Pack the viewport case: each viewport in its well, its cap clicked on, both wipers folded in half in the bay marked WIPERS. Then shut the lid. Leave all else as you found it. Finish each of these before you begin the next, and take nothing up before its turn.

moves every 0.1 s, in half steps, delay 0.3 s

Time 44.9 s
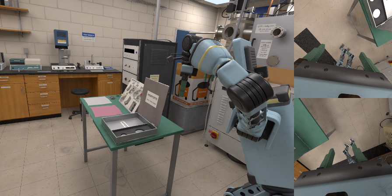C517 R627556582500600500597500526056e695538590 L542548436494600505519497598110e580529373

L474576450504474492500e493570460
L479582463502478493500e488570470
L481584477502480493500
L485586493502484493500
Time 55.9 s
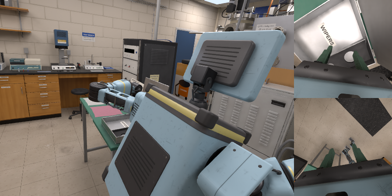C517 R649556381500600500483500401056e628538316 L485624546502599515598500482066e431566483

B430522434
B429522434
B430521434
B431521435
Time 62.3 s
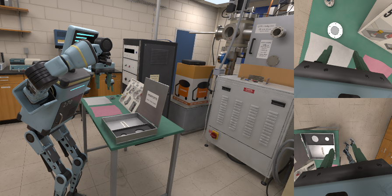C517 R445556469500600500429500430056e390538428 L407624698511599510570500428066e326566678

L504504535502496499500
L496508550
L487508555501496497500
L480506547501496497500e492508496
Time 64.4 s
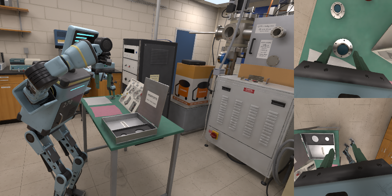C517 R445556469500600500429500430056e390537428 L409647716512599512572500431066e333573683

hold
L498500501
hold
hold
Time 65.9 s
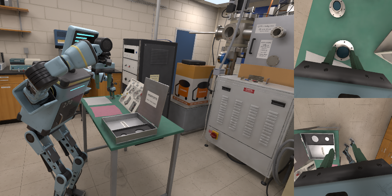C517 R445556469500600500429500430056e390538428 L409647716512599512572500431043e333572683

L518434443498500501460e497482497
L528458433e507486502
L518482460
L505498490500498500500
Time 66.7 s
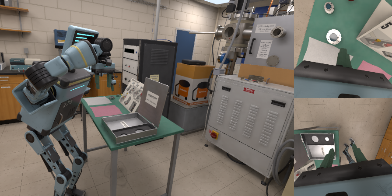C517 R445556469500600500429500430056e390538428 L412626703512599512573500431000e331567681

L475500538500500500540
L470500547500502500540
L473498543500502500540
L483498525500500500531
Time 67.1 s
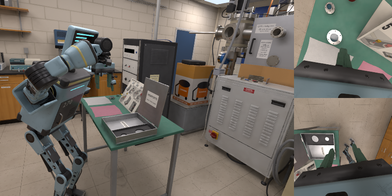C517 R445556469500600500429500430056e390538428 L410626706512599512573500432014e329567680

L496500508
hold
L500500500
hold
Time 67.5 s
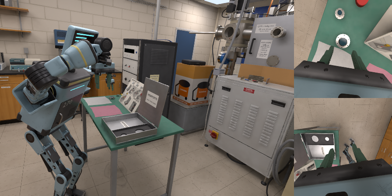C517 R445556469500600500429500430056e390538428 L405626713512599512572500431066e328567679

hold
L503520501e503512503
L506542504e506518506
L509560507e514518510
L510572509e517518511
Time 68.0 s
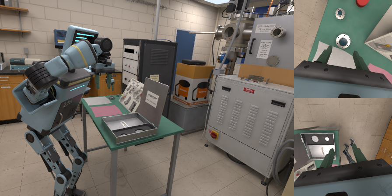C517 R445556469500600500429500430056e390538428 L405628713512599512572500431066e328568680

L509568507e517518511
L508556506e516516509
L506544504e515512507
L504532505e513510506
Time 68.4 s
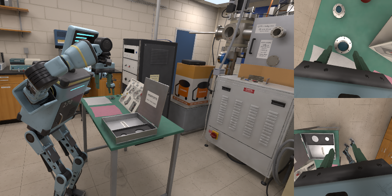C517 R445556469500600500429500430056e390537428 L407642715512599512572500431066e331572682

L501516504
hold
hold
hold
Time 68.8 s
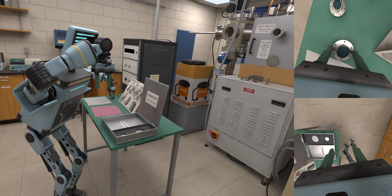C517 R445556469500600500429500430056e390537428 L408649716512599512573500431066e334574683

L500500500500502500460
L500500500500502500460
L500500500500500500460
L500500500500500500460
L499496498500500500490
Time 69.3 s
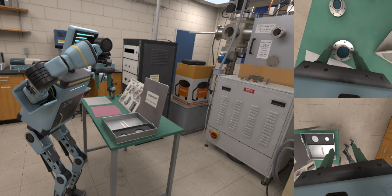C517 R445556469500600500429500430056e390538428 L408649716512599512572500431053e333574683

L497474497500500500490
L495448493502500499490
L495422485e479482488
L495408474500498500500e481482488
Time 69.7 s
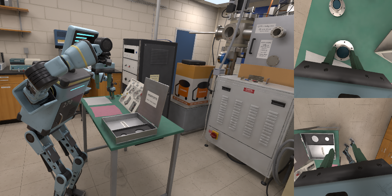C517 R445556469500600500429500430056e390538428 L408649716512599512572500431043e333573683

L509418452
L527440431
L541464416
L549484409e533496516
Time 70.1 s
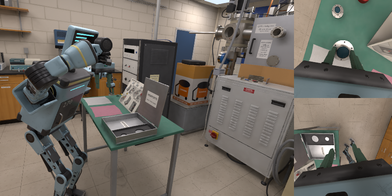C517 R445556469500600500429500430056e390538428 L407632711512598513573500431043e329568680

L550494406e543504521
L551496408e555504523
L550494406e564504525
L549494405e572506524
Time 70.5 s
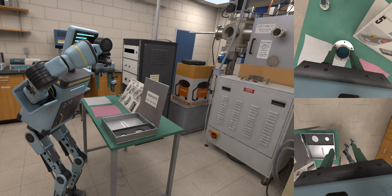C517 R445556469500600500429500430056e390538428 L417625692512598513572500431043e336567683

L551494408499498498500e584512522
L551496408
L550494406
L549496405
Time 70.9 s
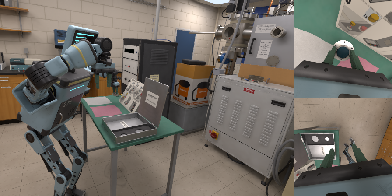C517 R445556469500600500429500430056e390538428 L428624672511599513573501431043e352568689

L550496406
L550496406500502500500
L550494406500504500500
L549494405500506500500
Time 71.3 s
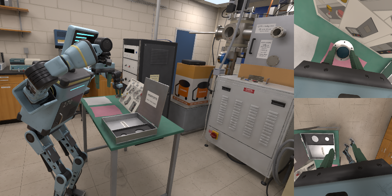C517 R445556469500600500429500430056e390537428 L440624651512598513573500432043e376573691

L548496405500510500500
L547498403499514498500
L547498403499516498500e604522439
L544498402500518500500e597516432
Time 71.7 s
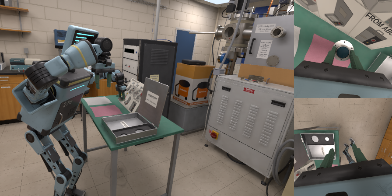C517 R445556469500600500429500430056e390537428 L451623630512598513570501429043e404581684

L542498403500522500500e586514430
L544498402500524500500
L542500401498528501500e570500423
L540500401499530498500e561488426
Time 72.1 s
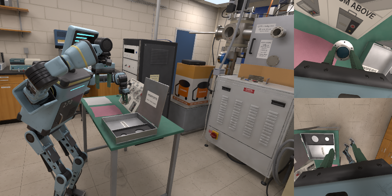C517 R445556469500600500429500430056e390537428 L461623609513599511561501420043e425585669

L541498403499530498500e555490422
L541498403500532500500e549496422
L542500401500534500500
L540500401499532498500
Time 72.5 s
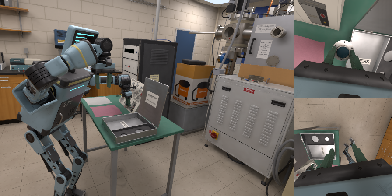C517 R445556469500600500429500430056e390537428 L471624587515598508542501409043e440584651

L540500401499532498500
L542500401500532500500
L542498401500532500500
L540500401497534499500
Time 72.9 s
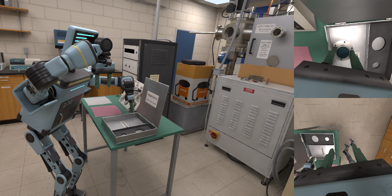C517 R445556469500600500429500430056e390538428 L480624565516599504519501402043e449584632

L541500403499532498500
L538498408500530500500
L532498421500526500500
L525500443499520498500
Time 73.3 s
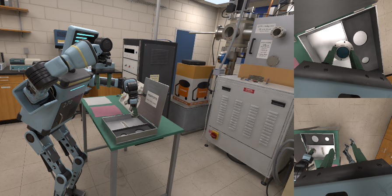C517 R445556469500600500429500430056e390538428 L490625543517599500494501400043e452583610

L515498469
hold
L501498502498502501500
hold
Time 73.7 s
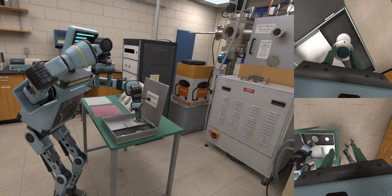C517 R445556469500600500429500430056e390538428 L496625528516599497476501403043e452581596

L500498500500500500500
hold
hold
hold
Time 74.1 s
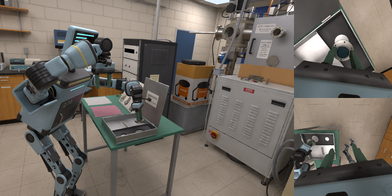C517 R445556469500600500429500430056e390538428 L496625528516599496475500403043e452581596

L507514502
L515532501
L520550502
L519556500
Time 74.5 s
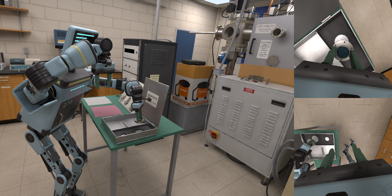C517 R445556469500600500429500430056e390538428 L497626528516599496476500403043e452581596

L511556500
L504548501
L502536499
L499524498
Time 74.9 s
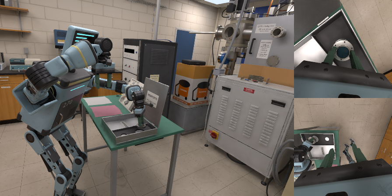C517 R445556469500600500429500430056e390538428 L501638528516599497476501403043e451587594

L497512499
hold
L501498502
hold
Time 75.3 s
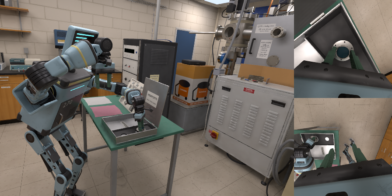C517 R445556469500600500429500430056e390538428 L501645528516599496476500403043e450590594

hold
hold
L494498502
L491500503
hold
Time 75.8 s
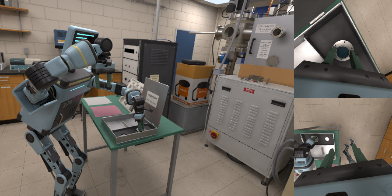C517 R445556469500600500429500430056e390538428 L501645528516599496476501403043e450590594

L498500501
L500504500
L500508500
L500510500
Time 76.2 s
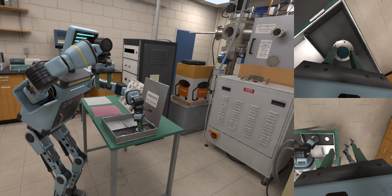C517 R445556469500600500429500430056e390538428 L500645528516599496476501403043e451591595

L500510500
hold
hold
L498502501500500500514
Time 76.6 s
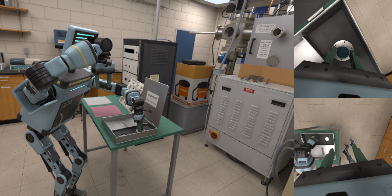C517 R445556469500600500429500430056e390538428 L500647528516599497476501403043e450592595

hold
L500502500
hold
L500496500
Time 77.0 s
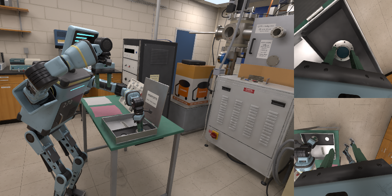C517 R445556469500600500429500430056e390538428 L500648528516599496476500403056e450592595

L496476501
L491452503
L485430512500498500500
L479420524
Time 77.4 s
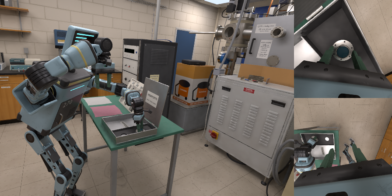C517 R445556469500600500429500430056e390538428 L500646528516599496476500403057e451591596

L473430550500494500500
L466454573501488502500
L461476590501486502500
L462490598501486502500
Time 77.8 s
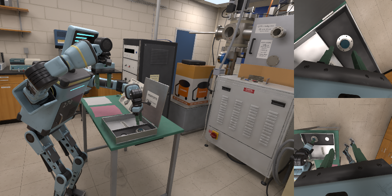C517 R445556469500600500429500430056e390538428 L495630534517598497478500402057e452584604

L463498600501486504500
L462500598499484504500
L462500598499484503500
L462500598501486502500
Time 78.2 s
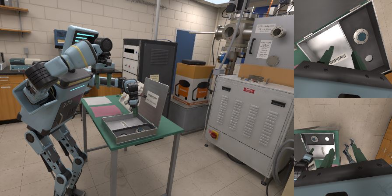C517 R445556469500600500429500430056e390538428 L486626555516599499489501401057e450584626

L462500598501486504500
L462500598501486504500
L462498598501486502500
L463498595501484502500
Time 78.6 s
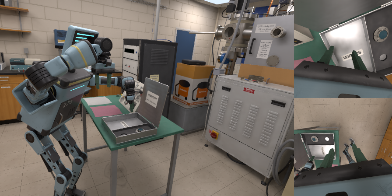C517 R445556469500600500429500430056e390538428 L478626577515599500500500400057e443584647

L462498598501484502500
L462498598499486503500
L462500598499486503500
L462500598501486504500
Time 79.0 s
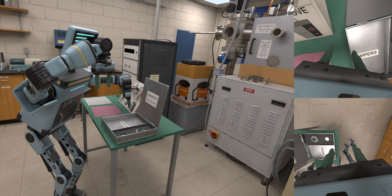C517 R445556469500600500429500430056e390538428 L469626598514599502512500401057e429584665

L463498595501486504500
L463498595501486502500
L464498597501486502500
L462498598501484502500
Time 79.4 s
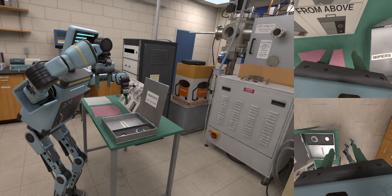C517 R445556469500600500429500430056e390538428 L460625620512599503522500403057e410581680

L462498598499484503500
L463498595499486503500
L462498598501486502500
L462498598500486500500e408488509
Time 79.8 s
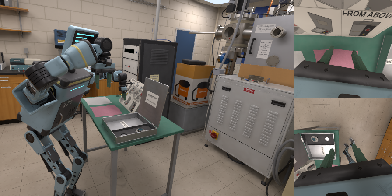C517 R445556469500600500429500430056e390538428 L452625641511599504533500406057e388576689

L462498598500486500500
L464498597501486502500
L463500595501486504500
L464498597499484503500
